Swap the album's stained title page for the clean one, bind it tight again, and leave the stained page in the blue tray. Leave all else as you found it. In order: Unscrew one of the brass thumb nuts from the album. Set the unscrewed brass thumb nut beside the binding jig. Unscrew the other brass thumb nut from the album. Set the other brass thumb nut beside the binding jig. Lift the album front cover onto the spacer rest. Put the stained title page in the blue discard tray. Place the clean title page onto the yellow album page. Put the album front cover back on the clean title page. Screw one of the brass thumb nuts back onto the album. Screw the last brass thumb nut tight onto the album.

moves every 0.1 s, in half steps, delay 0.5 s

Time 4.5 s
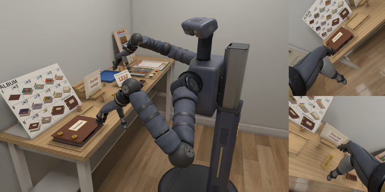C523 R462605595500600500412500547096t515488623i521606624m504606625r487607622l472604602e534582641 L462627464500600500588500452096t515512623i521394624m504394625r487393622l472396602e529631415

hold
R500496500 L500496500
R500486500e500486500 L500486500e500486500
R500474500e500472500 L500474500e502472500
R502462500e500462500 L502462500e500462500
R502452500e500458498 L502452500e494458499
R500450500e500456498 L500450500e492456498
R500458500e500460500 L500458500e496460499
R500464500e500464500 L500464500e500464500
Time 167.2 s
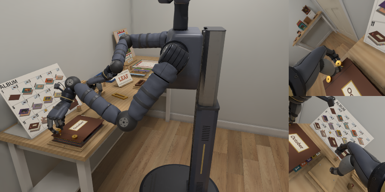C523 R423627541476597500403476501057t515511624i523582625m506583625r490540566l479539560e468565619 L397640475500600500553500585017t515470624i523437625m506438625r490457556l478458551e477623464

hold
L500498500500498500500
hold
hold
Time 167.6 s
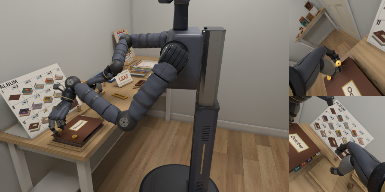C523 R422627541476597500403476501057t515511624i523582625m506583625r490540566l479539560e468565619 L397640475500600500551500586017t515470624i523437625m506438625r490457556l478458551e477623464

Lt500487496
L500502500
L498508508
L495514513
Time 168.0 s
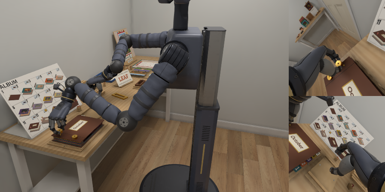C523 R422627541476597500403476501057t515511624i523582625m506583625r490540566l479539560e468565619 L398640475500600500550500587017t515470624i523437625m506438625r490457556l478458551e477623464

L496514509
L499510504
L500510500
L500510498
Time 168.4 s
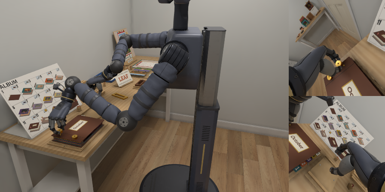C523 R423627541476597500403476501057t515511624i523582625m506583625r490540566l479539560e468565619 L397641475500600500550500587017t515470624i523437625m506438625r490457556l478458551e477623464

L500508500
L500508500
hold
hold
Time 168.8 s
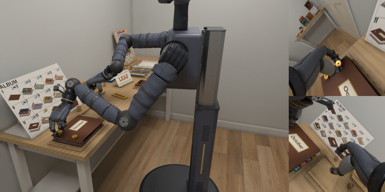C523 R422627541476597500403476501057t515511624i523582625m506583625r490540566l479539560e468565619 L397643477500600500550500587017t515470624i523437625m506438625r490457556l478458551e477624465

L497504495t500490497i500505499m500504498
L495502493t500497499i500502499m500501499
L492500490t501500500i500499500m500499500
L492500488t500501500i500496500m500497501
L499500484t500501500i500495501m500496501
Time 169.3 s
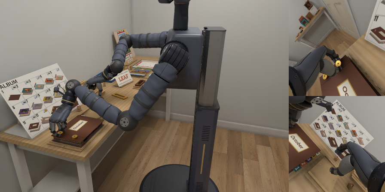C523 R423626541476597500403476501057t515511624i523582625m506583625r490540566l479539560e468565619 L397645477500600500550500587017t515470624i523437625m506439625r490457556l478458551e478624465

L505502477i500497500m500496500
L504502472t500497499
L496500472t500494499
L486500472t501492498
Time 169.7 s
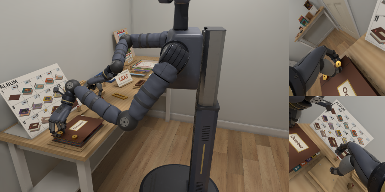C523 R423626541476597500403476501057t515511624i523582625m506583625r490540566l479539560e468565619 L396645476500600500550500587021t514474625i523438624m506439624r490457556l478458551e477624465

L474500476500500502500t503489498
L467498491t506489498
L465498509m500499500
L476498527t508496500
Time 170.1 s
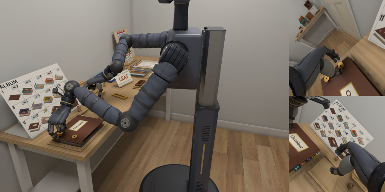C523 R423626541476597500403476501057t515511624i523582625m506583625r490540566l479539560e468565619 L397644472500600500550500586032t513481625i523434625m506434625r490457556l478458551e478624462

L494500536t504500501
L514500530t500503501i500499500m500499500r500501502l500501501
L523500517t498505502
L527502506t496507502
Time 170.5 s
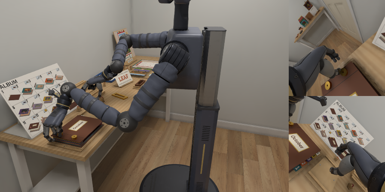C523 R423626541476597500403476501057t515511624i523582625m506583625r490540566l479539560e468565619 L392645468500600500550500586022t512471623i523434625m506434624r490457556l478458551e475622463

L527502500t495507501r500501502l501500501e516510485
L523500489t493506500l501500501
L517500477t493502500l500500501
L508500473t494499499l500500501
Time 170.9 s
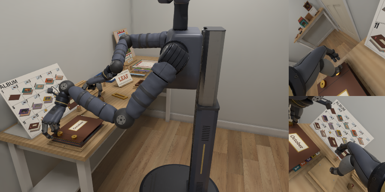C523 R422627541476597500403476501057t515511624i523582625m506583625r490540566l479539560e468565619 L391644475500600500550500586021t519469623i523433625m506433625r490457557l478458551e475622466

L496500472t495495499
L486500472t498493499
L476498476t501490499
L467496491t505490499
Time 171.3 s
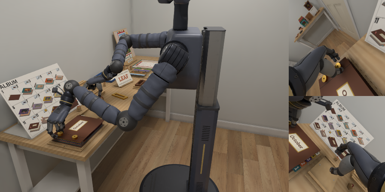C523 R422627541476597500403476501057t515511624i523582625m506583625r490540566l479539560e468565619 L396645474500600500550500586032t517480625i523433625m506433625r490458559l478459552e478624463

L466498507t507491499
L476500526t509495500
L492500535t508500501
L512500531t505503501
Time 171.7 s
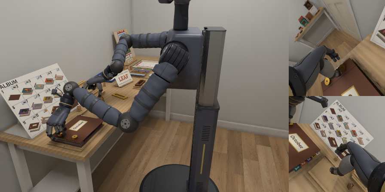C523 R423626541476597500403476501057t515511624i523582625m506583625r490540566l479539560e468565619 L395645469500600500550500586033t508481624i523433625m506433625r490458559l478459553e478623461

L524500522t503507502
L527500508t500508502
L527502500t497510502
L523502489t493509501
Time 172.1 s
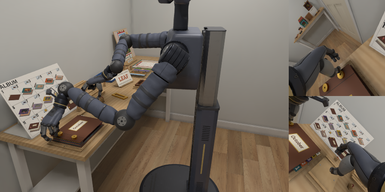C523 R422627541476597500403476501057t515511624i523582625m506583625r490540566l479539560e468565619 L390645471500600500550500586019t514467622i523433625m506432625r490458559l478459553e474621465

L517500477t491506501
L508500471t491501500
L498500471t492496499
L486500472t495492499
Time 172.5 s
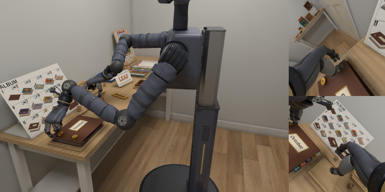C523 R422627541476597500403476501057t515511624i523582625m506583625r490540566l479539560e468565619 L394644475499600500550500586023t523471624i523433625m506433625r490458559l478459553e477623465

L474500476t499490499
L468498489t504489499
L466498507t507491499
L476498526t509494499
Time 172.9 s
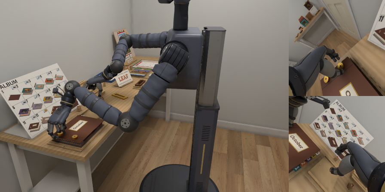C523 R423626541476597500403476501057t515511624i523582625m506583625r490540566l479539560e468565619 L397645472500600500550500586036t514484625i523433625m506433625r490458559l478459553e479624462

L492498535t509499500
L512500531t506503501
L522500521t504506502e510506500
L528500510t500509502e514508493
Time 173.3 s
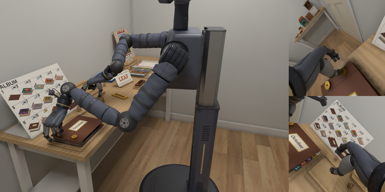C523 R423626541476597500403476501057t515511624i523582625m506583625r490540566l479539560e468565619 L392645468500600500550500586026t506473623i523433625m506432625r490458559l478459553e475622463

L529502500t497510502
L525502489t494510502
L519504478t491507502
L508502471t490502500
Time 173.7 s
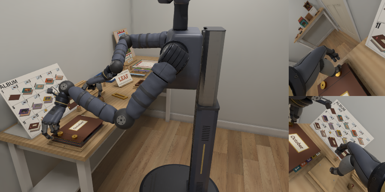C523 R422627541476597500403476501057t515511624i523582625m506583625r490540566l479539560e468565619 L391644474500600500550500586018t519466622i523433625m506432625r490458559l478459553e475622466

L496502471t492497499
L486500472t495493499
L476498476t499489499
L467498491t503488499
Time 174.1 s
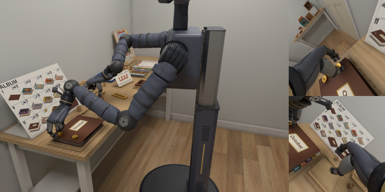C523 R422627541476597500403476501057t515511624i523582625m506583625r490540566l479539560e468565619 L396644475499600500550500586031t521479625i523433625m506432625r490458559l478459553e478624463

L466498507t506489499
L476498524t509493500
L492498535t511498501
L512500531t507502501
